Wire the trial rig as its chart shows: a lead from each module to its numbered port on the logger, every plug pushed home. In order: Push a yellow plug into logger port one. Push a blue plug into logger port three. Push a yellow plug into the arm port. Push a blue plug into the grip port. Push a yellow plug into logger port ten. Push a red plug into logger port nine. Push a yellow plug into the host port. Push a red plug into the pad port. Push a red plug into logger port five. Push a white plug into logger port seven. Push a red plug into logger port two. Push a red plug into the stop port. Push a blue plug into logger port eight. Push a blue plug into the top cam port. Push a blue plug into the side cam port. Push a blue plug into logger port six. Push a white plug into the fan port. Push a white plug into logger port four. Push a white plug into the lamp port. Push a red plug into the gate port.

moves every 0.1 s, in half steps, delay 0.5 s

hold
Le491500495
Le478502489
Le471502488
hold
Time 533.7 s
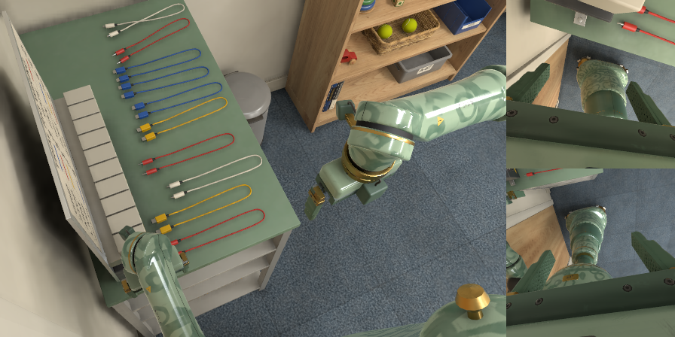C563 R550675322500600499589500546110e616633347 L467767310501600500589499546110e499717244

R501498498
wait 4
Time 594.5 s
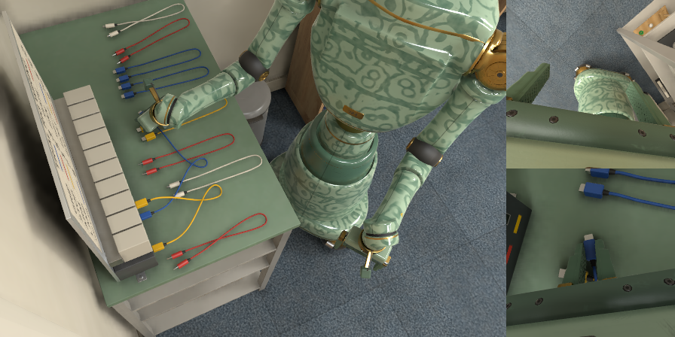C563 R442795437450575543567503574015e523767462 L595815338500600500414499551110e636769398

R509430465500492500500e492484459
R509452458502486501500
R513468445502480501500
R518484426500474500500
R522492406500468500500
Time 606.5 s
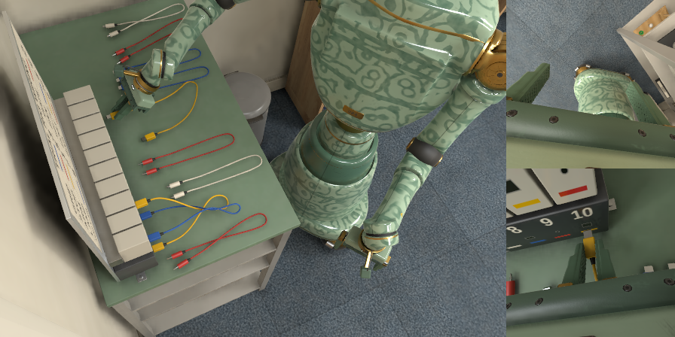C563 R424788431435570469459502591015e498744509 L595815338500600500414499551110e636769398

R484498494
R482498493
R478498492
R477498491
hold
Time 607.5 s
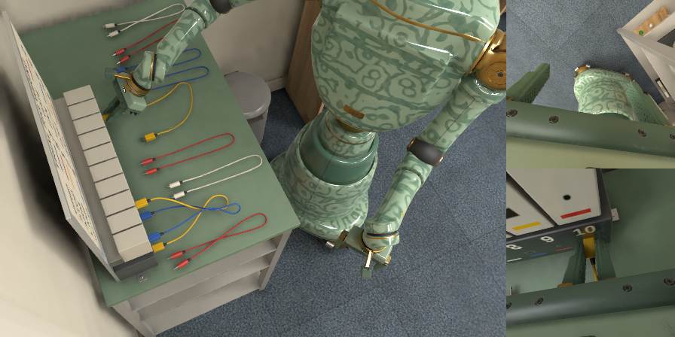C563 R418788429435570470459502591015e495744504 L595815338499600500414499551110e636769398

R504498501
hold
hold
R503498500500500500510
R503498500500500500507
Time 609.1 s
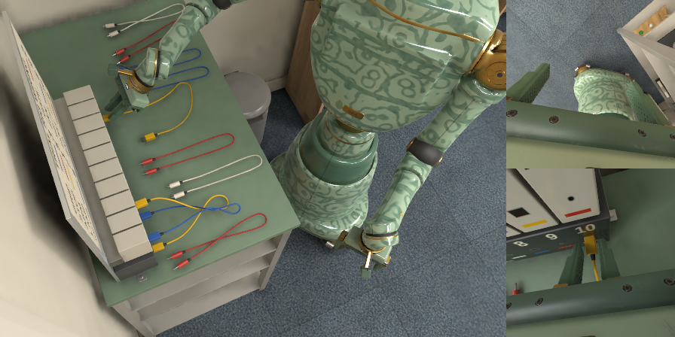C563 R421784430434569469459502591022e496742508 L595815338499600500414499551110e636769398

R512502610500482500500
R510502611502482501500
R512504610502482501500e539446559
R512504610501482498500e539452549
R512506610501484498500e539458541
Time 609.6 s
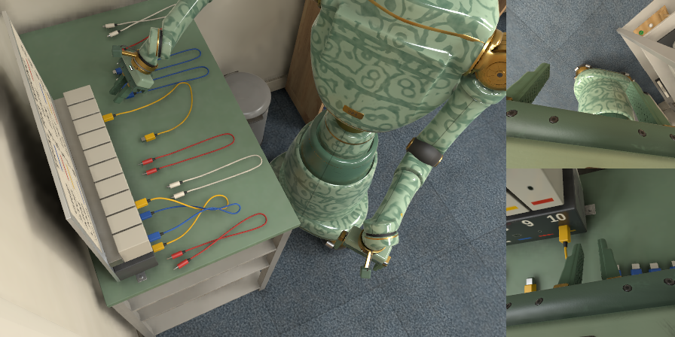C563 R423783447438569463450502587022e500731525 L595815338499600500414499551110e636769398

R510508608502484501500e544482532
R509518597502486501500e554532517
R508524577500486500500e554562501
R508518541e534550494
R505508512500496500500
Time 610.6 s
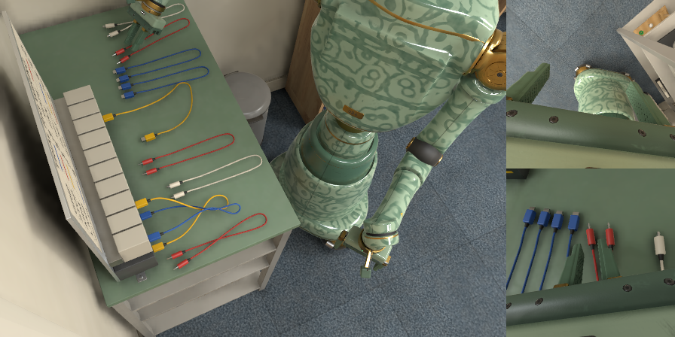C563 R427788492448569449430501572022e520726541 L595815338499600500414499551110e636769398

R483528483
R488520490
R489516491
R495510493
hold
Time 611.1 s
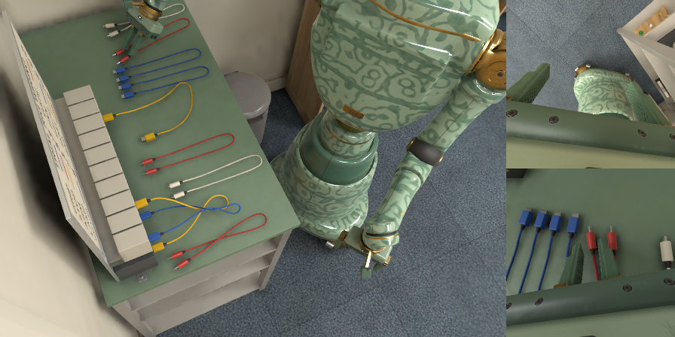C563 R423792488448569449430501572022e518731537 L595815338500600500414499551110e636769398

R500502500500498500500
hold
R500500500500500500478
hold
hold
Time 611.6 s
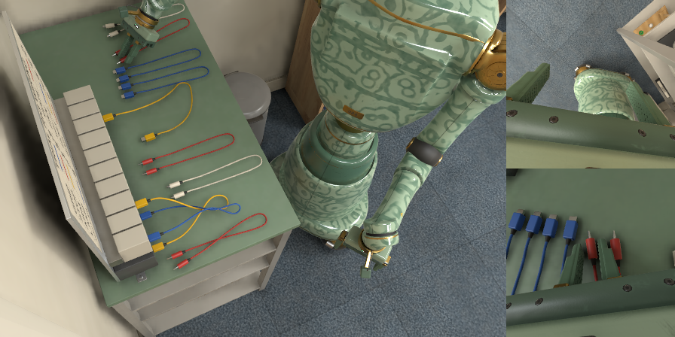C563 R421796487448569449430500572022e515734534 L595815338499600500414499551110e636769398

hold
hold
hold
R506474505
R510446506
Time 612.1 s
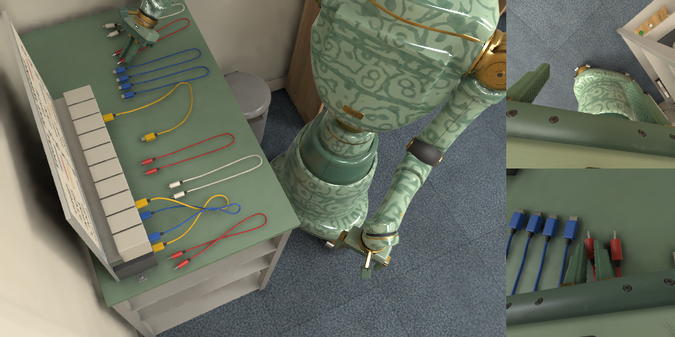C563 R421796486449569449430500571012e515734534 L595815338499600500414499551110e636769398

R511422493500502500500e512462529
R508412475500504500500e515484516
R504408467500504500500e516508503
R503408466499504502500e506506500
R506422465497504500500e498502499
R507440461498504499500e494508492
R505460451500506500500e485510487
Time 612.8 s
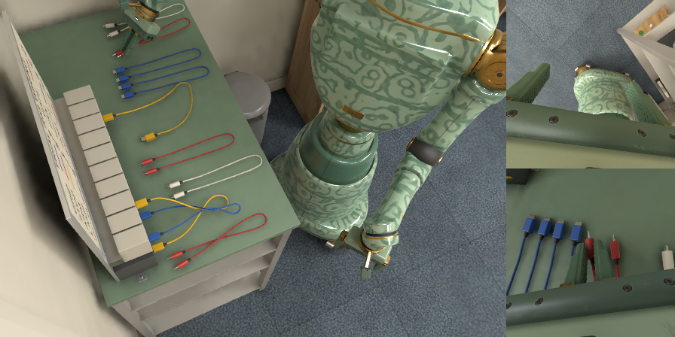C563 R423784486448569450431500572012e518728539 L595815338499600500414499551110e636769398

R505476439500510500500e478506486
R508490420500514500500
R511494404500514500500
R511498394500516500500
R513500393500516500500
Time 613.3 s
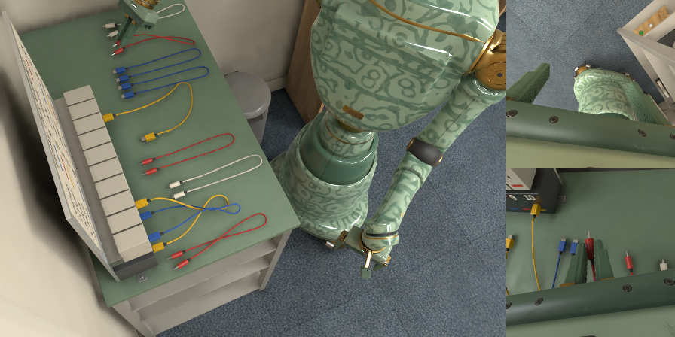C563 R425764476446569451433501575012e518730538 L595815338499600500414499551110e636768398

R514498394499516502500
R513498401497514500500
R512504415497512500500
R509514434500510500500
R507532448500508500500
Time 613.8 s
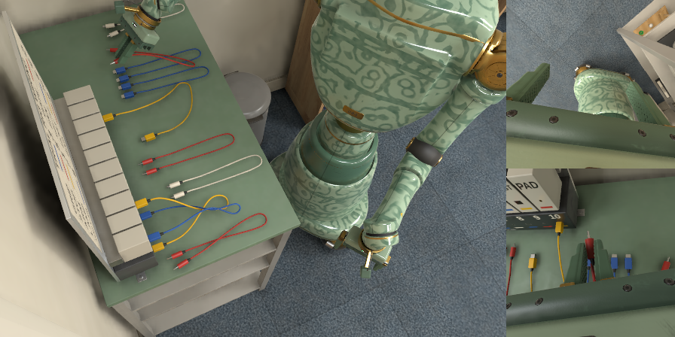C563 R428763453441570459444500583012e506732529 L595815338500600500414499551110e636769398

R505550460498506499500
R504574464498504499500
R504588467500504500500
R503578471500504500500
R503558479
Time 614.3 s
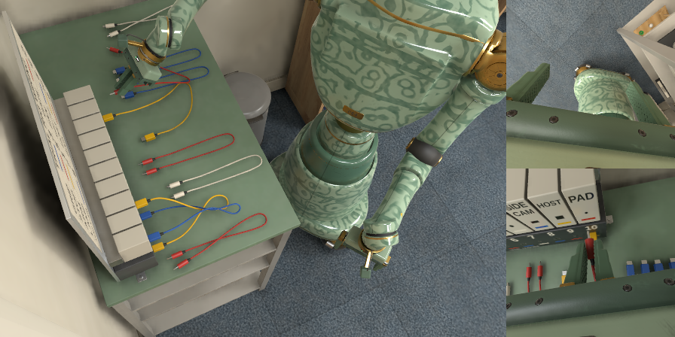C563 R431765432436569467454500589012e494734515 L595815338500600500414499551110e636769398

R493538486
R485524490
R487512494
hold
hold
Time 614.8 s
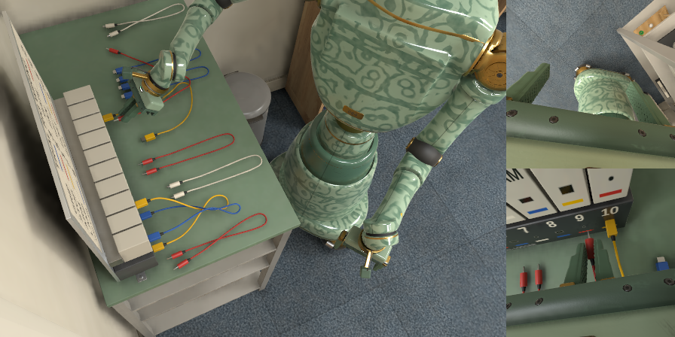C563 R431783423435569470458501591012e497745505 L595815338500600500414499551110e636769398

hold
hold
hold
R497500497500502500500
R492500494
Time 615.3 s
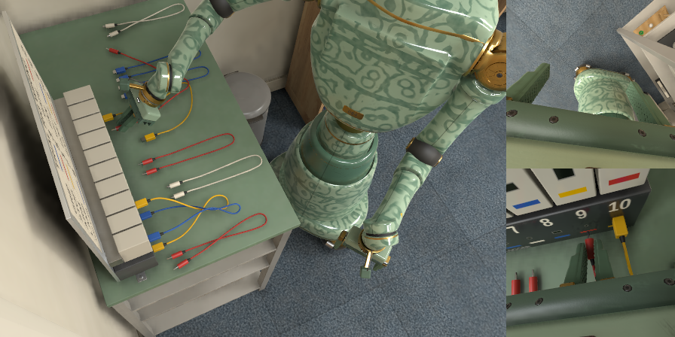C563 R428788421435570469458501591012e497746502 L595815338500600500414499551110e636769398

R488500492
R485498493
R485498493
R485498493
R484498494
R481498492
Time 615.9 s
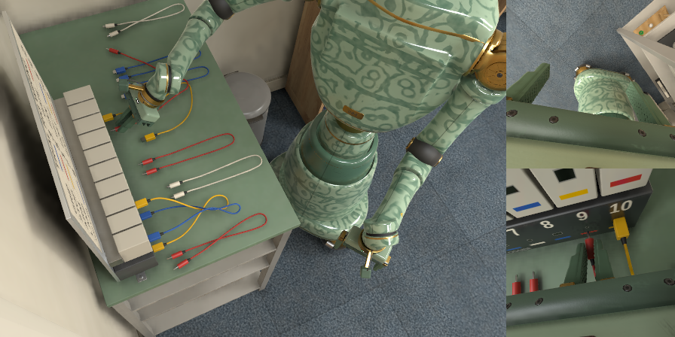C563 R427788420435570470459501591012e496747500 L595815338500600500414499551110e636769398

R481498492
R478498492
R481498492
hold
R490498497
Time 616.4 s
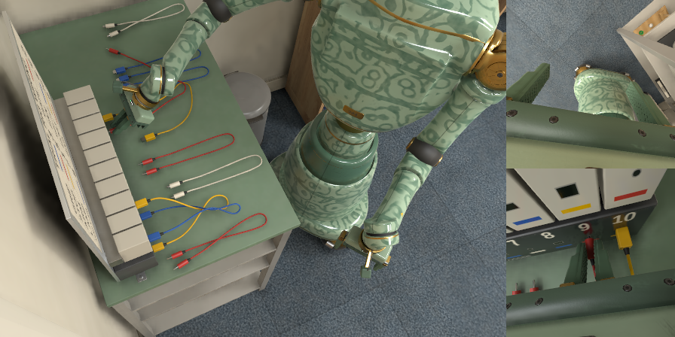C563 R424788419435570470459501591012e495746498 L595815338499600500414499551110e636769398

R494498498
R500498500
R503498500
R504498501
hold
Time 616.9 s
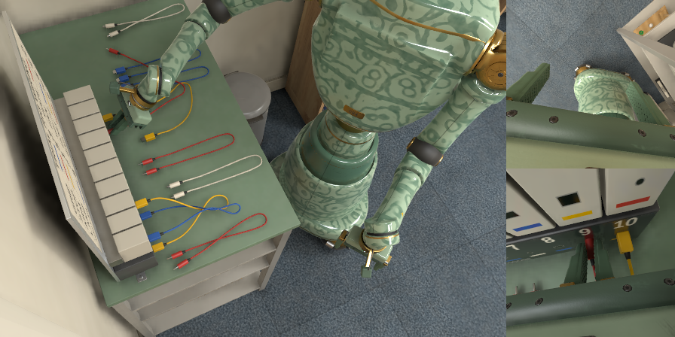C563 R423788418436571471459501591012e494746497 L595815338499600500414499551110e636769398

hold
R503498500500500500510
hold
hold
hold
R502496501
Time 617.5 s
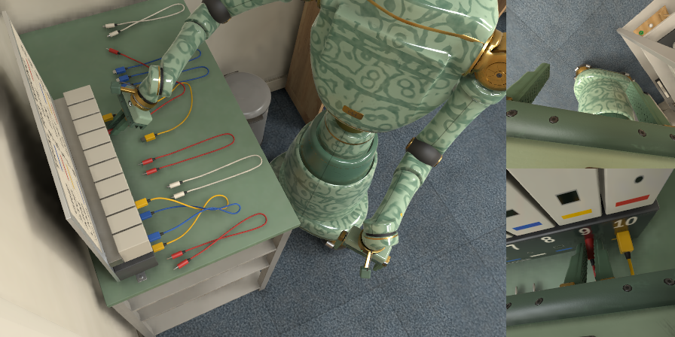C563 R423788418435570470459501591012e495747497 L595815338500600500414499551110e636769398

R509484505
R516472506e497488519
R522474505e500488518
R527486505498500499500
R542498507
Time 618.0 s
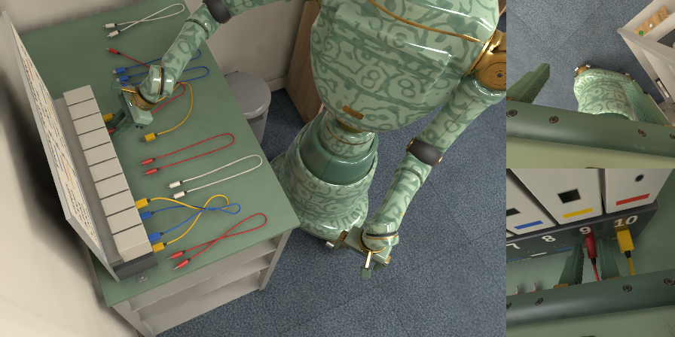C563 R423788418435570470459501591022e495747498 L595815338500600500414499551110e636769398

R559506505500498500500
R581512506500496500500
R597516506500496500500
R594516507500496500500
R580514505
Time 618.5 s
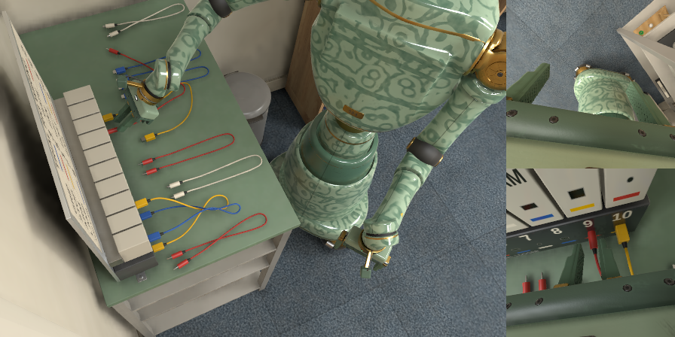C563 R430784420435570469459502591022e496745502 L595815338500600500414499551110e636768398

R547510503500498500500
hold
hold
hold
R487516494e489500491
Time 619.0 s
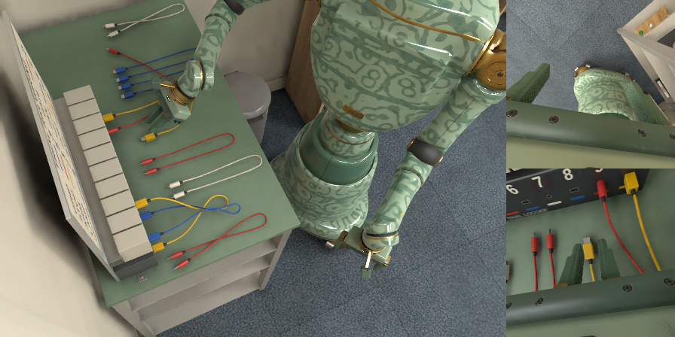C563 R452787421436570467456502590022e507751509 L595815338499600500414499551110e636768398

R476530488500502500500e487504481
R473534488
R479528490
R485522493
R488516495
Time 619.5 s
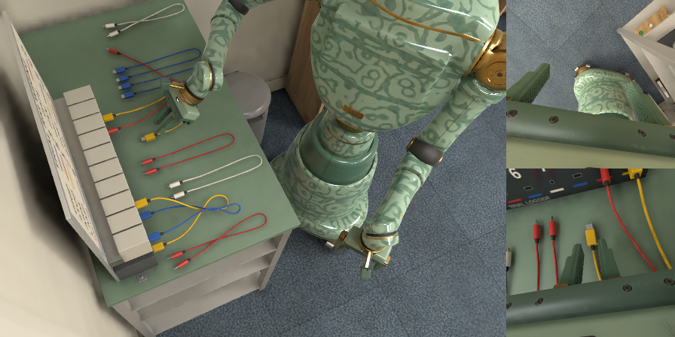C563 R453790421436570467456501590022e507751509 L595815338499600500414499551110e636769398

R493508496
hold
hold
R502502501500500500478
hold
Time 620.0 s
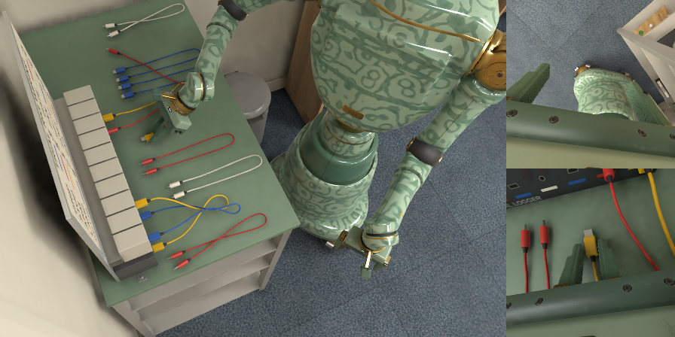C563 R448796419436570468457502590022e506753505 L595815338499600500414499551110e636769398

hold
hold
hold
hold
R505482504
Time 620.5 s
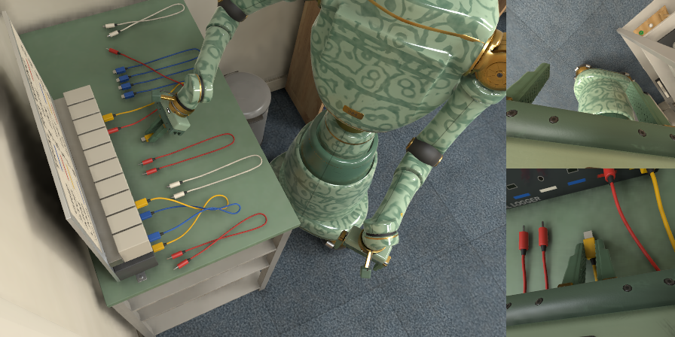C563 R448797418436569468457502590015e506753505 L595815338499600500414499551110e636769398

R508464506
R498454506
R485454505
R466444506500502500500
R452432507e460466500
R443422509500504500500e456458499
R443420509
R454436508
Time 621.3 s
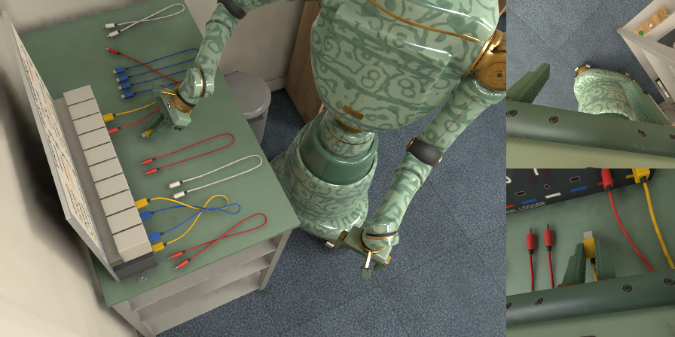C563 R448790419436570468456502590015e504751506 L595815338499600500414499551110e636769398

R468456504500502500500
R472474499
R474486494
R484496494
hold
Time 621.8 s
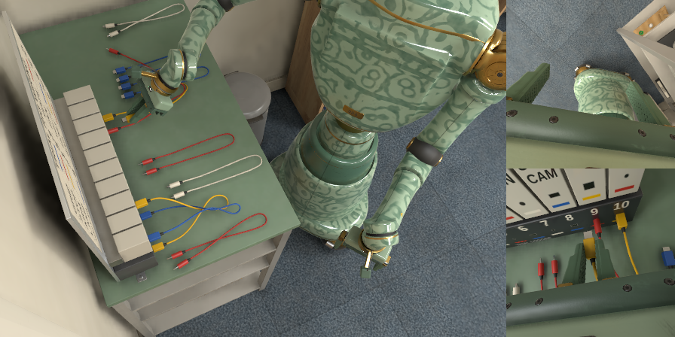C563 R434770421435570469458502591015e494741506 L595815338500600500414499551110e636768398

hold
hold
hold
R496500499499500502500
R491500495497500503500
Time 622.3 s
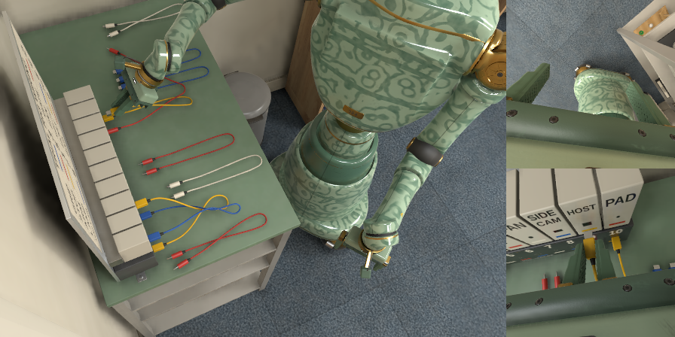C563 R429767420435570470459502591015e492740504 L595815338500600500414499551110e636768398

R488500495
R487498494
R485498495
R485498493
R485498493500500503500
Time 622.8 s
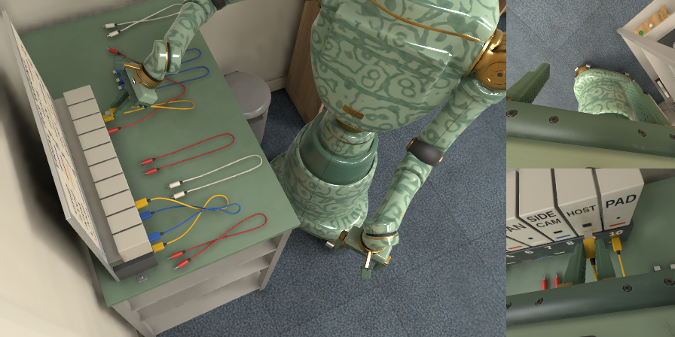C563 R428767420434569469459502591015e492740503 L595815338500600500414499551110e636768398

R484498491
R481498492499500502500
R479498490
R481498492
hold
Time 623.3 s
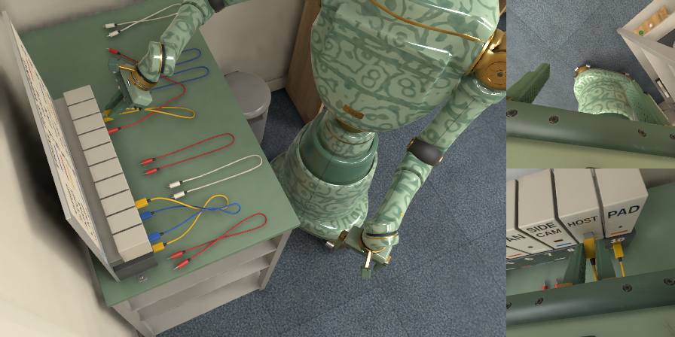C563 R425767419434568469459501591015e491740501 L595815338499600500414499551110e636768398

R493498496
R496498499
R500498500
R504498501
hold
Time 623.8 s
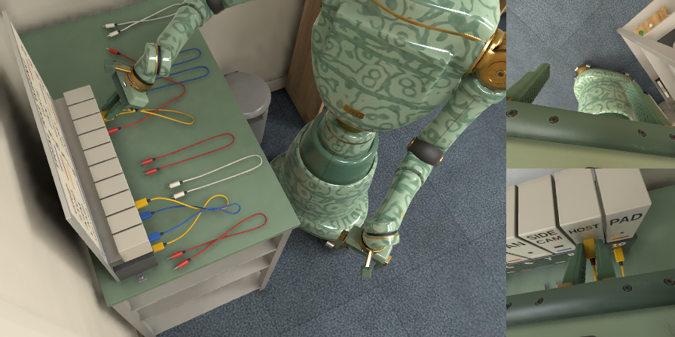C563 R423767418434569470459501591015e490740499 L595815338499600500414499551110e636768398

R504498501
hold
hold
R504498501500500500510
R504498501500500500507
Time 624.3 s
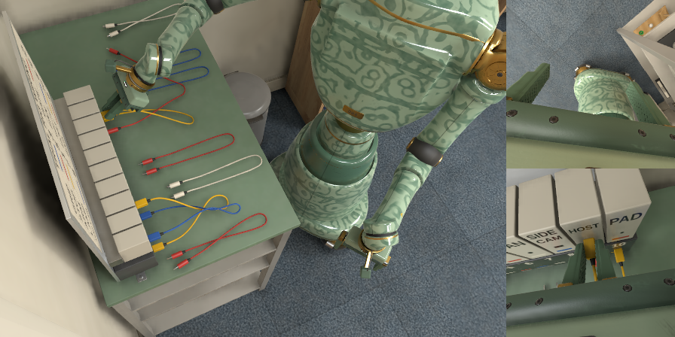C563 R423767418433568469459502591015e490740500 L595815338500600500414499551110e636768398

R504498501
hold
R503492503501500498500
R510476506
R512468513500502497500
R509474521501506496500
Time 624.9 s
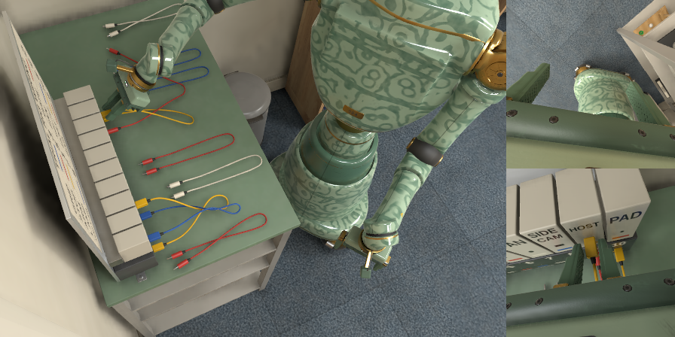C563 R424767418433568469459502591022e491740500 L595815338499600500414499551110e636768398

R503484534501510498500
R498496551500516500500
R494510571500522500500
R491526587500528500500
R491538600500532500500
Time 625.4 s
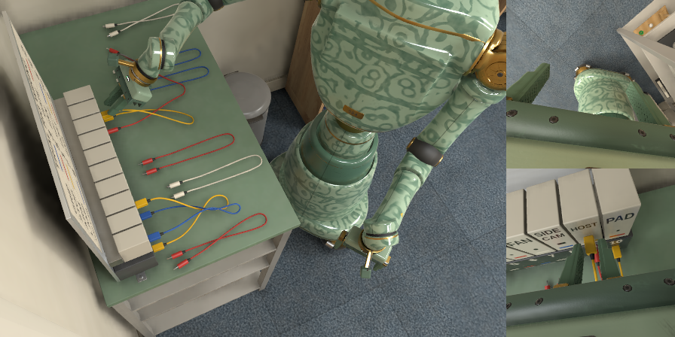C563 R426762421434569470461502592022e490738502 L595815338499600500414499551110e636768398

R491544606500534500500
R490544607500534500500e541516535
R490544607501534498500e539514531
R492544608503536500500e539516525
R493542607502536501500
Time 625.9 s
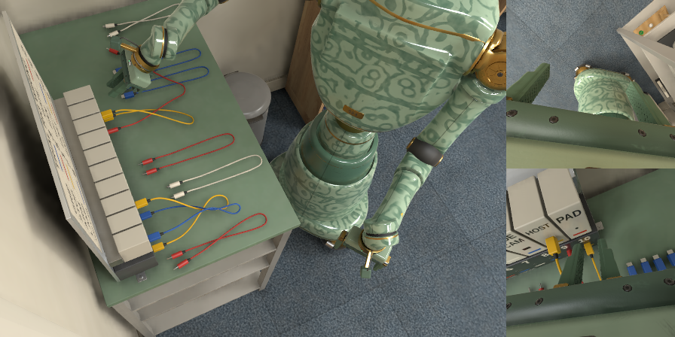C563 R424766440430570484480503598022e497740511 L595815338499600500414499551110e636768398

R493544607500534500500
R493544607500534500500
R495542601500532500500
R496536588502530501500e519506508
R498526564502522501500
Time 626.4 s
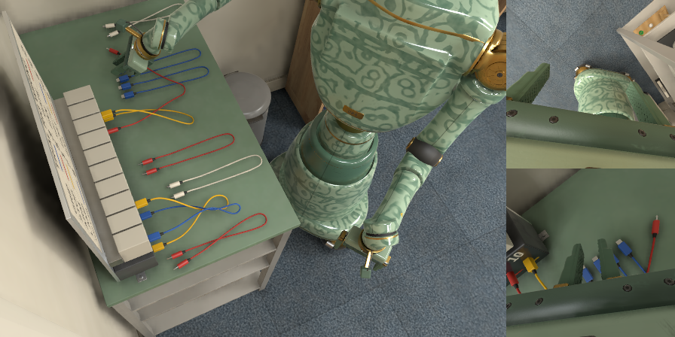C563 R421777467429570506511503599022e507744519 L595815338499600500414499551110e636769398

R500512531
hold
hold
hold
hold
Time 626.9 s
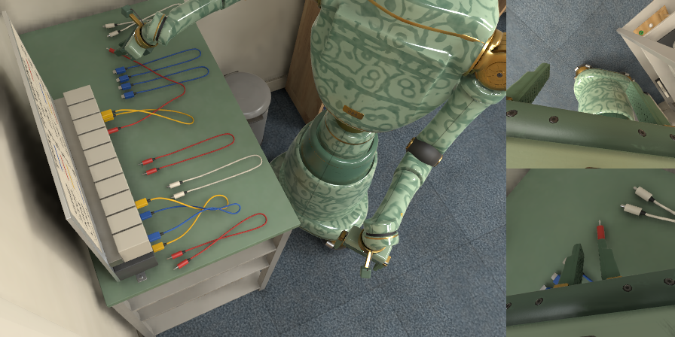C563 R419787491433570524536503593022e514746522 L595815338499600500414499551110e636769398

R489512504501506498500
R479526509501510498500
R475532511
R478530510
R484524510
R488520508
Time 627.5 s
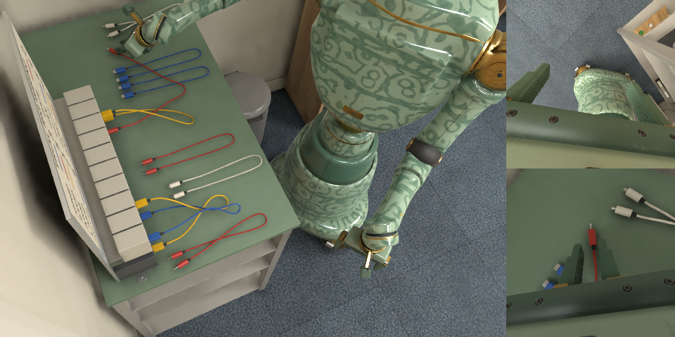C563 R419789492433570526539503592022e513747521 L595815338499600500414499551110e636769398

hold
R497502500
hold
hold
hold
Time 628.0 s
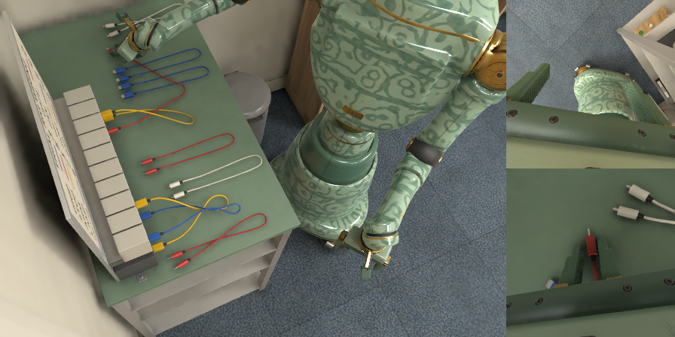C563 R413796495435570528542502591022e510747518 L595815338499600500414499551110e636769398

R500500500500500500478
hold
hold
hold
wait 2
R508472496
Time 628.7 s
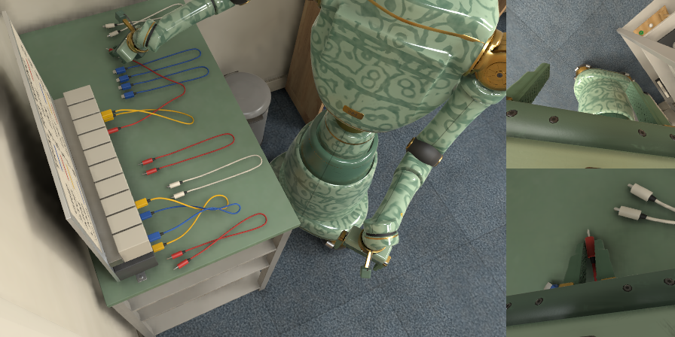C563 R413796494435570528541502591012e509747517 L595815338499600500414499551110e636769398

R515440489500498500500e507490516
R513412479500494500500e502484520
R509400471500490500500e493482515
R506398468500488500500e488482511
R506406468500488500500e485482505
R507424467500488500500
R507444461500486500500
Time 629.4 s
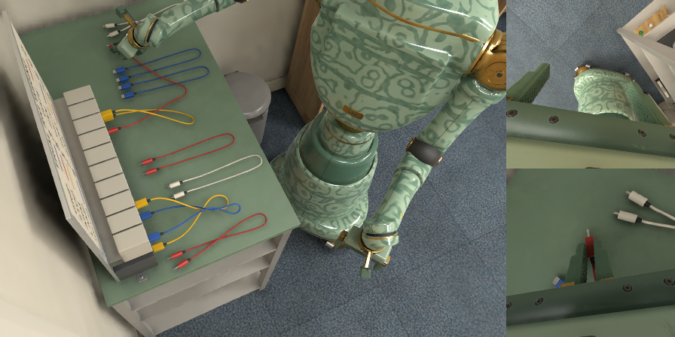C563 R415786492434570526539503592012e510746520 L595815338500600500414499551110e636769398

R507468451500480500500
R508484438500474500500
R512492424500468500500
R517496409500464500500e481486497
R518500402500460500500
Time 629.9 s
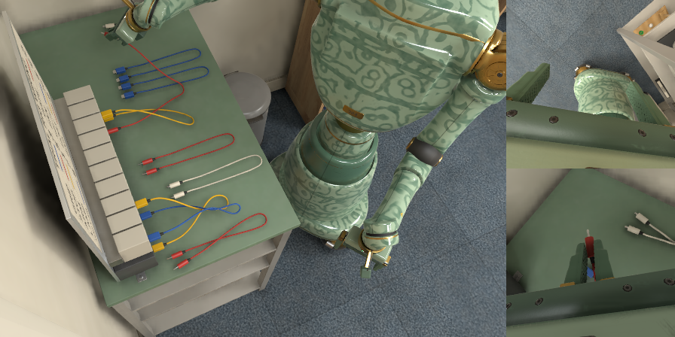C563 R417765483431570518528503596012e507742521 L595815338499600500414499551110e636769398

R518500402500460500500
R519498403498460499500
R520500402498460499500
R519510403500460500500
R518518411500464500500
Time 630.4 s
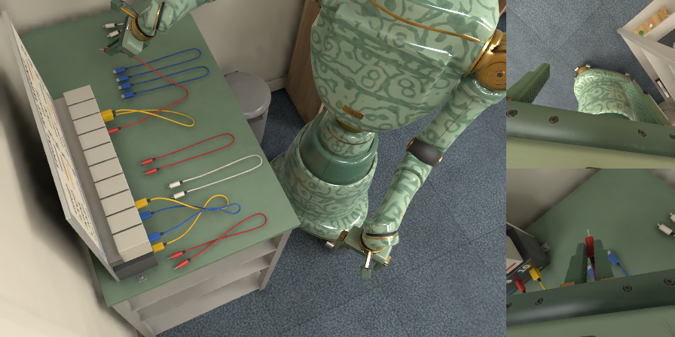C563 R421763462428570499499501600012e503739520 L595815338500600500414499551110e636769398

R512520434500472500500e480490486
R505514457499482502500e485490490
R495508475497490500500e488492490
R485502484e489496488
hold
